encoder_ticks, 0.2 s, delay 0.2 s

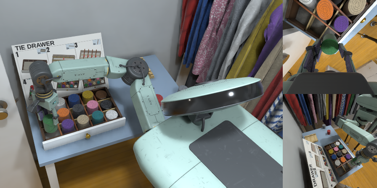R joints 22 113 -78 96 -66 98 -36, 647 249 144, 0 0 -100, -91 -41 0, 52. Torso joints 580. Base. Camera -74 469 1056, 49 -50 -72, -61 -78 12
2298,3331,1156,3143,1299,3165,1637,52,580,0,0,2048

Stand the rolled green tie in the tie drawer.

2303,3317,1143,3162,1285,3148,1642,44,580,0,0,2048
